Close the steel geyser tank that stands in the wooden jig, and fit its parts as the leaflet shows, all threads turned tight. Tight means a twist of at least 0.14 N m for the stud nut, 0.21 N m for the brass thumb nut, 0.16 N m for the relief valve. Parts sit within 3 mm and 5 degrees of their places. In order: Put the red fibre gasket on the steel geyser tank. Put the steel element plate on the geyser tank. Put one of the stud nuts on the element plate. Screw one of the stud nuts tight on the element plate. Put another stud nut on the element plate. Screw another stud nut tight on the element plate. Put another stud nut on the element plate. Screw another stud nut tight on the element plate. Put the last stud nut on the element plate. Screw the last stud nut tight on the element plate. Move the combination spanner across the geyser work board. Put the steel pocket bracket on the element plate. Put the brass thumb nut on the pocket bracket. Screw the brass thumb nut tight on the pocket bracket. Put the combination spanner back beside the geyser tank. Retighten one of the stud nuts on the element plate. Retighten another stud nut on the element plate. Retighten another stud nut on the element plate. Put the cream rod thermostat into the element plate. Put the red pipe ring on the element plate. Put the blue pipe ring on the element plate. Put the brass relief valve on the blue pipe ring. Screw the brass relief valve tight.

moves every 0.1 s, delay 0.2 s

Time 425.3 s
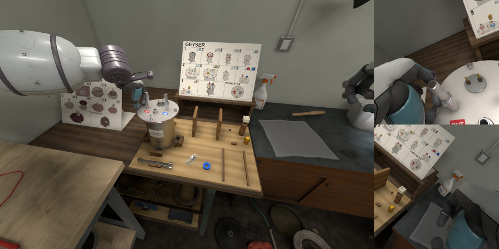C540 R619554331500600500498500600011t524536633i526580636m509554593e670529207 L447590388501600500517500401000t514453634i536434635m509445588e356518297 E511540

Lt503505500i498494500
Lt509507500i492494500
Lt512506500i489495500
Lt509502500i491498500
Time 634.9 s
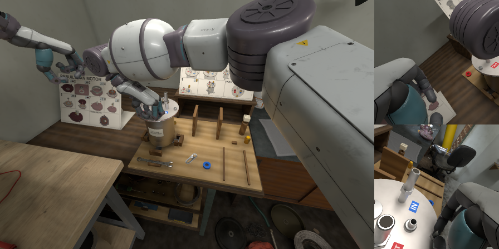C540 R465587361500600501592500462001t520540634i528566636m509556579e533513317 L398551370500600500463500407011t524464633i526420635m509446593e332534256 E511540

R501502503
hold
R500501501500500500500
hold
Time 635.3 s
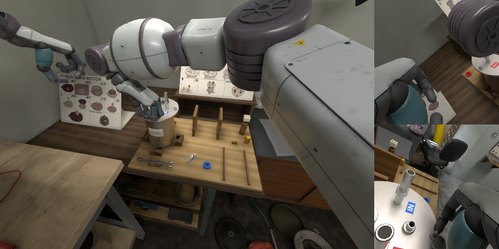C540 R465588361500600501591500458000t521540634i528566635m509556579e532513317 L398551370500600500463500407011t524464633i526420635m509446593e332534256 E511540

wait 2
Rt507515493i502489493
R502501503t503506497i501495497
R502502504500501500500t500499500i500500501
Ri500501500
Rt501499500
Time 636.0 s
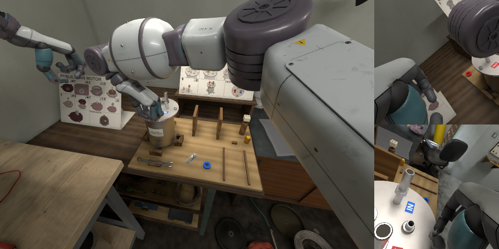C540 R465588361500600501591500459000t522540634i528566635m509556579e533513317 L398551370500600500463500407011t524464633i526420635m509446593e332534256 E511540

Rt501499500i500501500
Rt501498500i500503500
Rt501494500i499508499m500499503
Rt502491501i498515499m500499507
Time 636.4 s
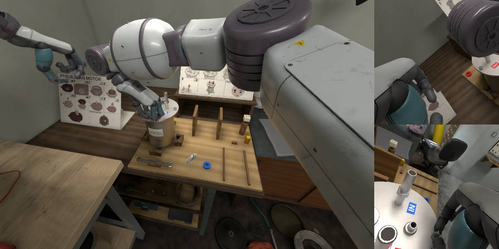C540 R465588361500600501591500458004t522537634i528568636m509556579e532513317 L398551370500600500463500407011t524464633i526420635m509446593e332534255 E511540

Rt502494500i498510500m500500507
Rt501500499m500500508
Rt501504499m500500507
Rt500505500
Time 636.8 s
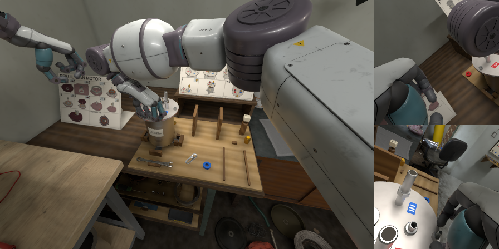C540 R465588362500600501591500458017t524530634i526581635m509555587e532513317 L398551370500600500463500407011t524464633i526420635m509446593e332534255 E511540

Rt500504500
Rt500503500m500500501
hold
hold
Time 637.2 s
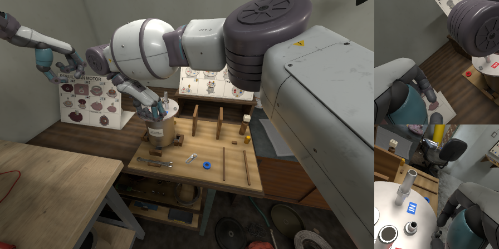C540 R465588362500600501591500458011t524536633i526581635m509555592e532513317 L398551370500600500463500407011t524464633i526420635m509446593e332534255 E511540

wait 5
Rt501501499
hold
hold
Rt500501500
hold
hold
R503488500e502490498 Lt500499500i500501500
R509478499500498500500e507479496 Lt500500499i500502499
R523477495500492500500e526477497 Lt500496498i501505498m500500497
R537484491499485500500e543482499 Lt500499500i500501500m499500500
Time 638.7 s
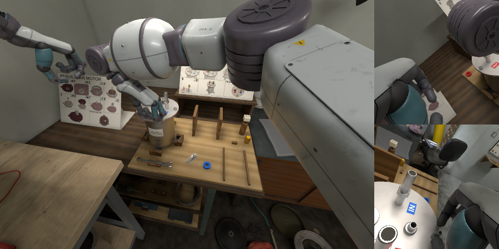C540 R466585362500600501591500458011t524536633i526581635m509555592e534509316 L398551370500600500463500407010t524463633i526420635m509446593e332534255 E511540

R547486491499482500500e557486498 Lt500498500i500502500m499500500
R550488491500481500500t500499500e557484495 L503501499t500501501i500498501m500500502
R550489490500481500500e551466485 L506508494
R549488489499481499500e542447474 L512516487500501500500
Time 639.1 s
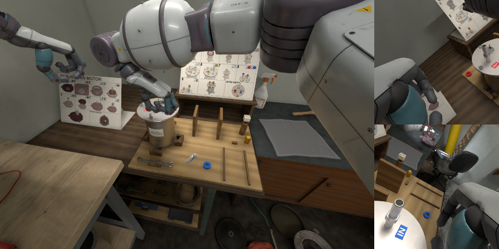C540 R482578358500600501598500479010t524537633i526581635m509555592e555502315 L398551370500600500463500407007t524462632i526423635m508446592e332534255 E511540

R549486489499482499500e540449471 L518524479500502500500
R549486489500482500500e547465473 L523529474500502500500
R551488490500481500500e554480475 L526533475500502500500
R552489490499481499500e556488475 L528533477500502500500
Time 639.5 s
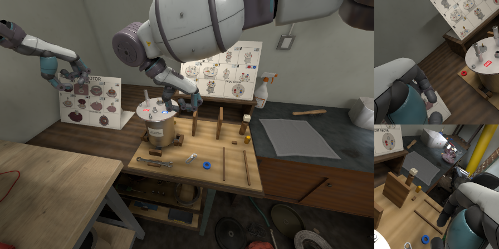C540 R503573354500600500600500506011t524536633i526581635m509555592e575483304 L404559364500600500461500408009t524463633i527422635m509446593e331538251 E511540

R551489491500482499500e557490472 L525530480500502500500
R550489490500482500500e559496470 L521526483500502500500
R549488489500481500500e563505468 L516521486499502499500
R550488490500481500500 L513516489
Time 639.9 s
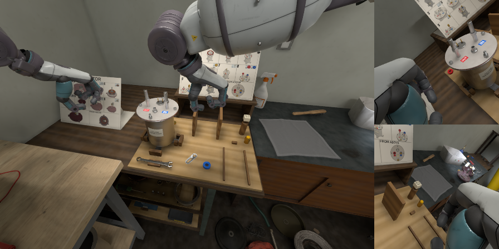C540 R524568350500600500594500534011t524536633i526581635m509555592e599479292 L415572354499600500459500409009t524463633i527422635m509446593e329540247 E511540

R551489490500482499500 L508509495500501500500
R551488490500482499500
R550488489500481500500e555511450
R550488489500481500500e555518447
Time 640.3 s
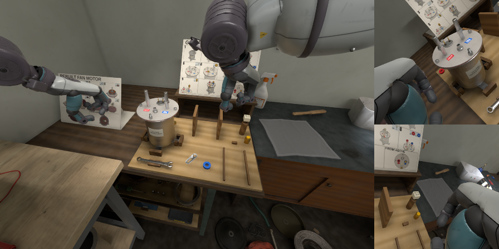C540 R543564346500600500583500556011t524536633i526581635m509555592e619481280 L419578351500600500457500410009t524463633i527422635m509446593e329541246 E511540

R550489489500481500500e556535449
R550489490500481500500e556553452
R552489491500482500500e549554450
R552490490500482500500
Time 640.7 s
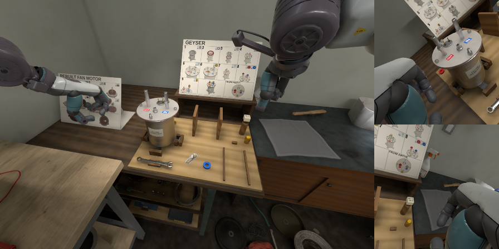C540 R567558341500600500562500579011t524536633i526581635m509555592e649496254 L420578351500600500457500410009t524463633i527422635m509446593e329541247 E511540

R551489489500481500500
R549487489500481500500 L499499499
R548489490500481500500
R546491491500481500500
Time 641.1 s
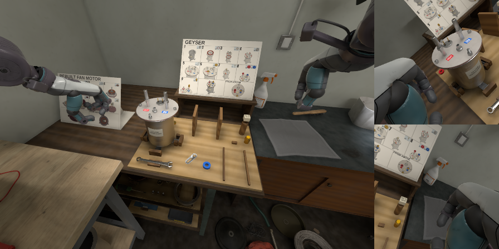C540 R588553337500600500538500593011t524536633i526581635m509555592e663512230 L419577351500600500457500410009t524463633i527422635m509446593e329541246 E511540

R542493492500482500500
R536494493500483500500
R530497494500486500500
R525499495500489500500
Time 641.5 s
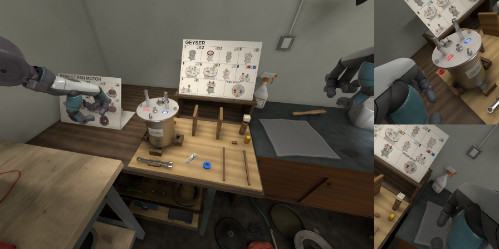C540 R606549333500600500511500599011t524536633i526581635m509555592e668522213 L419577351500600500457500410009t524463633i527422635m509446593e329541246 E511540

R521504495
R518508496
R510507498
hold
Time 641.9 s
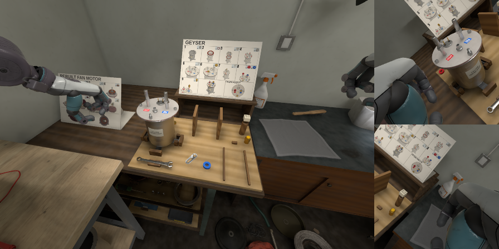C540 R616549331500600500498500600011t524536633i526581635m509555592e669526207 L419577351500600500457500410009t524463633i527422635m509446593e329541247 E511540

hold
hold
R500500500
L501502499
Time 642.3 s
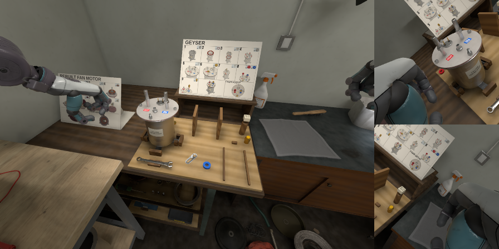C540 R619551330500600500499500600011t524536633i526581635m509555592e670527205 L419577351500600500457500410009t524463633i527422635m509446593e329541246 E511540

L508510495
L516519490500501499500
L524529486500502499500
L530536484500502500500
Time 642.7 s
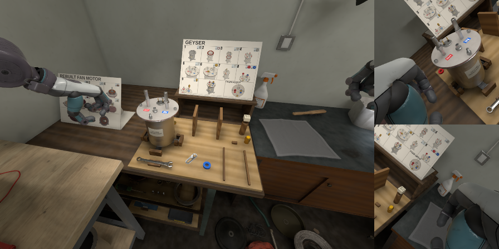C540 R619551330500600500499500600011t524536633i526581635m509555592e670527206 L422580350500600500457500410009t524463633i527422635m509446593e329541247 E511540

L535540486500502500500
L537542490500502500500
L538542495500502500500
L539542499500503499500
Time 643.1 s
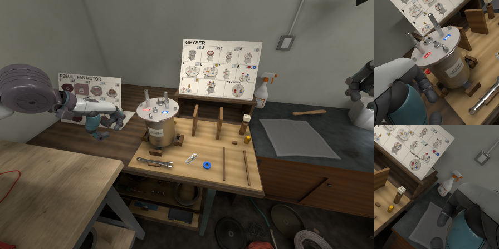C540 R619551330500600500499500600011t524536633i526581635m509555592e670527206 L435595344500600500454500411009t524463633i527422635m509446593e331540253 E511540

L538541502500503499500e516493544
L536540503500503499500e519493544
L531536504501502500500
L525533503
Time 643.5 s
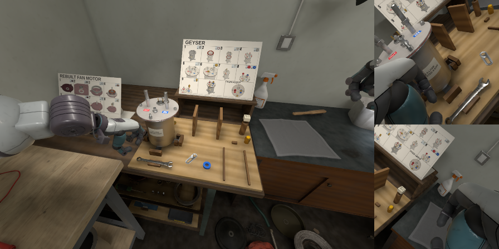C540 R619551330500600500499500600011t524536633i526581635m509555592e670527206 L451613343500600499451499413009t524463633i527422635m509446593e338537271 E511540

L517528502
L511522502
L505513501
hold
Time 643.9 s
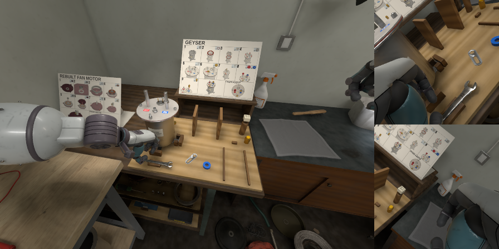C540 R619551330500600500499500600011t524536633i526581635m509555592e669527205 L460625344500600500450499414009t524463633i527422635m509446593e343538281 E511540

hold
hold
L505505501500501500500
L511511502
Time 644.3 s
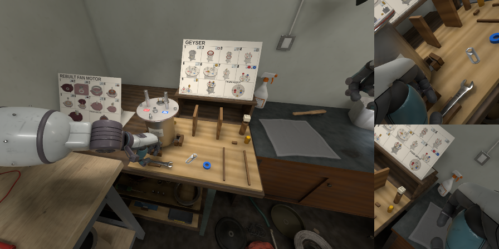C540 R619551330500600500499500600011t524536633i526581635m509555592e670527206 L461629344500600500450500414009t524463633i527422635m509446593e344540284 E511540

L511515501
L507514501
L503508500
hold
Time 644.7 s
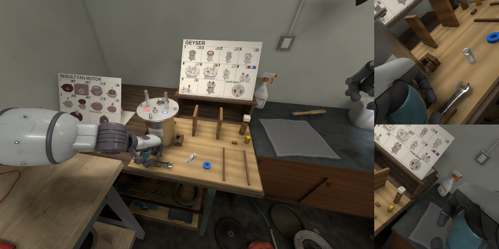C540 R619551330500600500499500600011t524536633i526581635m509555592e670527205 L465633345500600500449500414009t524463633i527422635m509446593e347541288 E511540

L499501500
Li499500500
hold
hold
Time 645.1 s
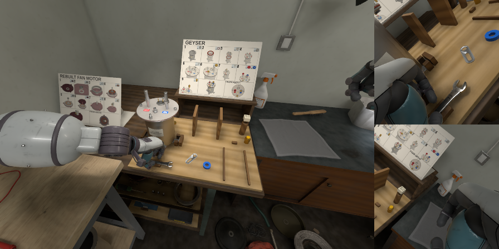C540 R619551330500600500499500600011t524536633i526581635m509555592e670527206 L465635345500600500449500414009t524463633i527422635m509446593e348542289 E511540

L499501501i499499501
L499504501e501497502
L499506501
L499500501
hold
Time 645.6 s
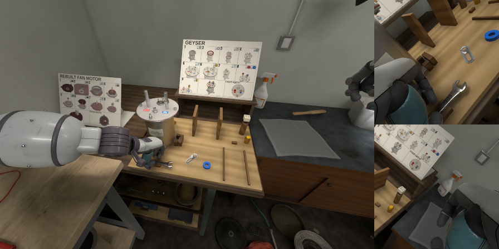C540 R619551331500600500499500600011t524536633i526581635m509555592e670527206 L466635345500600500449500414009t524463633i526422635m509446593e348542289 E511540

hold
hold
hold
Li499498500
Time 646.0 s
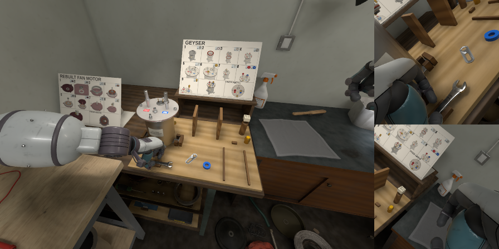C540 R619551331500600500499500600011t524536633i526581635m509555592e669527206 L465635345500600500449500414009t524463633i526422635m509446593e348541289 E511540

hold
L500500501501500499500
L501500501502500498500
L501501500502500498500
L501501500502500498500
L502501500502500498500i500501500
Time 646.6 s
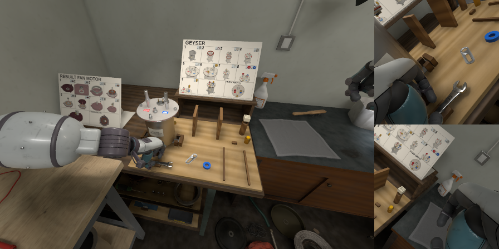C540 R619551331500600500499500600011t524536633i526581635m509555592e670527206 L466635345502600502448503414010t524463633i526420635m509446593e347542288 E511540

L502502500
L501504500
L500505500
L500505500
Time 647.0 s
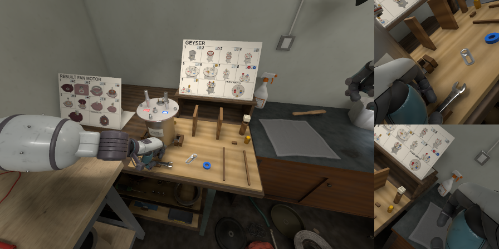C540 R619551331500600500499500600011t524536633i526581635m509555592e670527206 L466636345504600504448505414009t524463633i526421636m509446593e347543288 E511540

L500505500
L500505500
L500500500
Lt500500502
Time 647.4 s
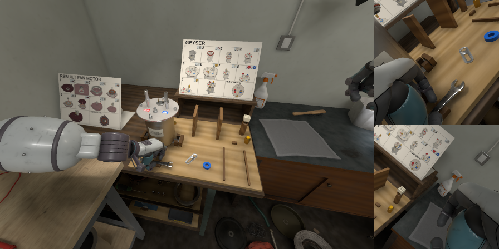C540 R619551331500600500499500600011t524536633i526581635m509555592e670527206 L466637345504600504448506415009t524462632i526421635m509446593e347544288 E511540

hold
hold
hold
hold
L500501500
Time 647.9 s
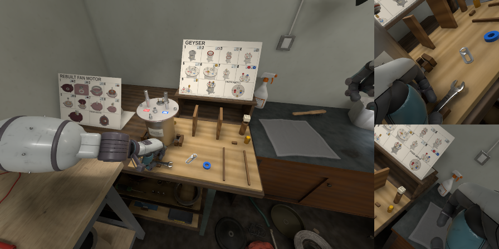C540 R619551331500600500499500600011t524536633i526581635m509555592e670527206 L466637345503600504448505415009t524462633i526421636m509446593e347544288 E511540

L500502499
L500504498
L500506498
L500500500
Lt501501501
Li500501500
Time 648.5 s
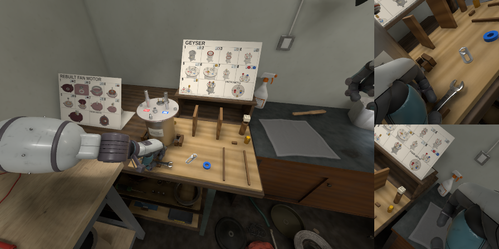C540 R619551331500600500499500600011t524536633i526581635m509555592e670527206 L467637345504600504448506415008t523461633i526421635m509446593e347544288 E511540

hold
hold
hold
L500500499t500499500i500502500
Lt500496500i500505500
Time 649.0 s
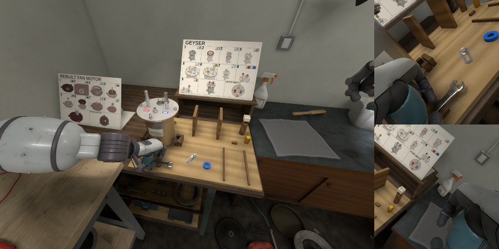C540 R619551331500600500499500600011t524536633i526581635m509555592e670527206 L466637345504600504448505415008t524462633i526422635m509446593e347544288 E511540

hold
Lt500496500i501505500
Lt500497500i501505500
Lt500502500i501505500
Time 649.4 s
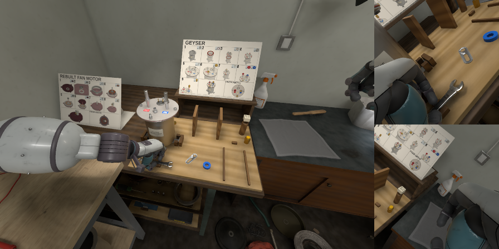C540 R619551331500600500499500600011t524536633i526581635m509555592e670527206 L466637344504600504448505415003t524459633i527426636m509446593e347544288 E511540

L500501500t500501500i500501500
Lt501497498i500503498m500500498
Lt501492497i501505497m500501496
Li501505497
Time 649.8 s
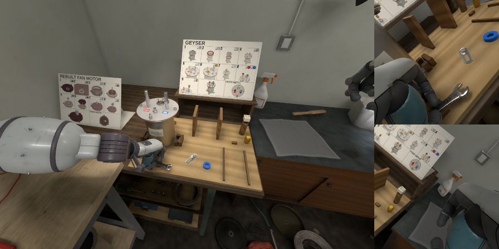C540 R619551331500600500499500600011t524536633i526581635m509555592e670527206 L466637344504600504448505415001t524459633i527430636m509446593e347544288 E511540

L500501500t501491497i501507497m500500496
Lm500500496
Lm500500496
Lm500500496
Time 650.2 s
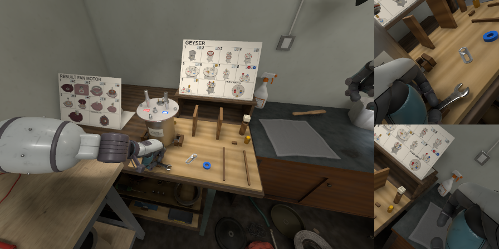C540 R619551331500600500499500600011t524536633i526581635m509555592e670527206 L466637344504600504448506415000t524457633i527430635m509446587e347544288 E511540

Lt502491496i502508496m500500496
hold
Lt502490495i502509495m500499497
hold
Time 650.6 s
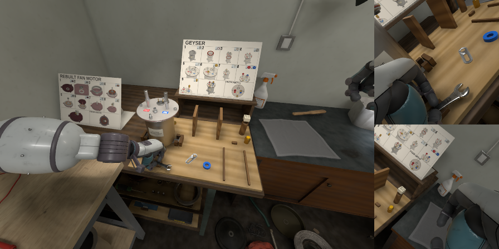C540 R619551331500600500499500600011t524536633i526581635m509555592e670527206 L466637344504600504448506415000t524457633i528430636m509446582e347544288 E511540

hold
L500498500t501491496m500499498
L500495500
L500492499
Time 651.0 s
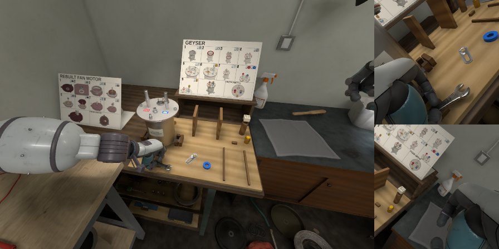C540 R619551331500600500499500600011t524536633i526581635m509555592e670527206 L466637344504600504448505414000t524457633i528430636m509445580e347544287 E511540

L500491498501501500500
L499489498
L499488498500500500500
L499488498
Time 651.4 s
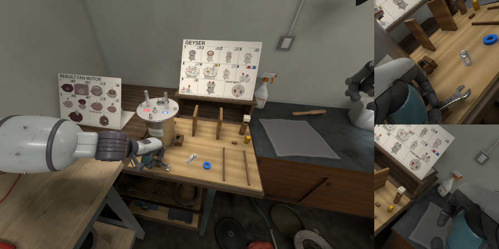C540 R619551330500600500499500600011t524536633i526581635m509555592e670527206 L466633344504600505448506415000t524457633i528430636m509444579e346543286 E511540

L500491498
L500495498
hold
hold
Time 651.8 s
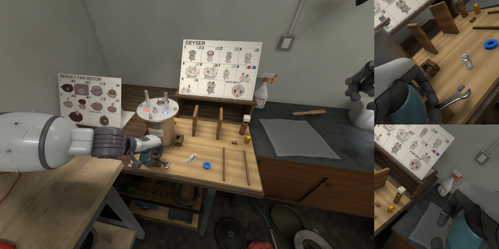C540 R619551331500600500499500600011t524536633i526581635m509555592e670527206 L466629343504600505448506415000t524457633i528430636m509444579e345542285 E511540

hold
L500487500
L500473500
L500460500e496485493
L500453500e496481493
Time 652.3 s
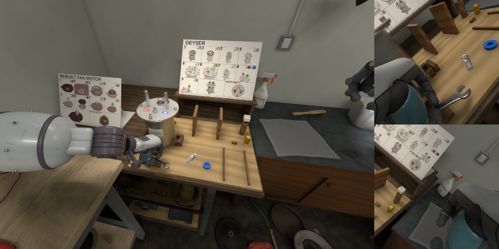C540 R619552330500600500499500600011t524536633i526581635m509555592e670527205 L466626343504600505448506415000t524457633i528430636m509444579e344540283 E511540

L500447499
L499446499
L497448500500499501500
L495453500500497501500
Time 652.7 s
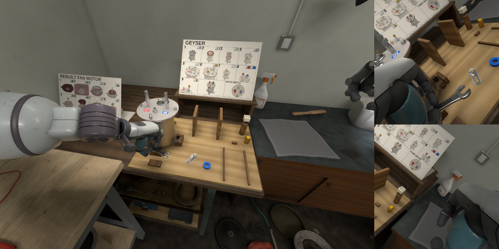C540 R619552331500600500499500600011t524536633i526581635m509555592e670527206 L466606343504600505448506415000t524457633i528430636m509444579e342534279 E511540

L496469500500492500500
L498486502500487500500e505491507
L500496505500484501500e511489516
L500498508500483502500
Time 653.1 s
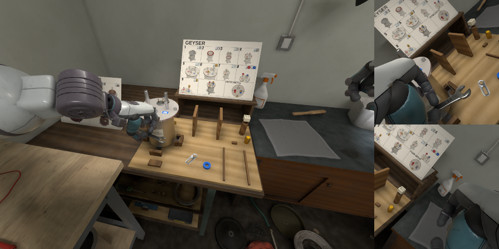C540 R619552331500600500499500600011t524536633i526581635m509555592e670527206 L464589343503600505455506411000t524457633i528430636m509444579e342530279 E511540

L500497508500483501500
L500497506500483501500
L501497504501483501500
L501497503501483502500
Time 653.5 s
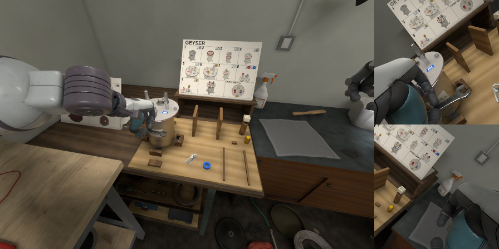C540 R619552331500600500499500600011t524536633i526581635m509555592e669527205 L464588346501600506478506403000t524457633i528430636m509444579e347527286 E511540

L501498502501483502500e517490522
L501498501501483501500
L500498499501483501500
L499498498501483502500e518489520
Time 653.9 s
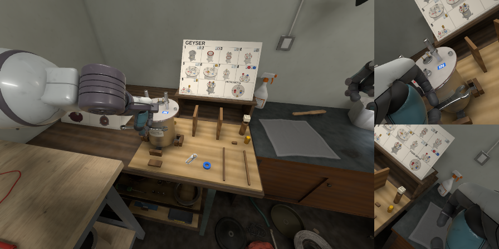C540 R619552331500600500499500600011t524536633i526581635m509555592e670527206 L464587347498600506500506400000t524457633i528430636m509444579e352524293 E511540

L499499496501483502500
L499499495501483501500
L499499493501483501500
L497499493501483501500t502491497i501510494
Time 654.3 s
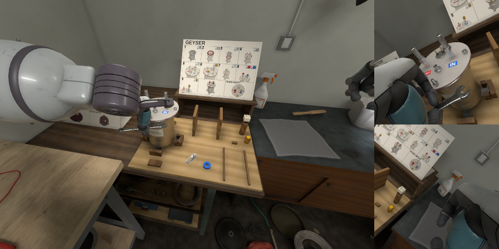C540 R619551330500600500499500600011t524536633i526581635m509555592e670527206 L464586346495600507528508404000t524457633i528430636m509444579e361520302 E511540

L497500493501483501500e519493516
L498500494501483501500e521485515
L499499496502483502500e522478515
L499500498502483502500e525477514
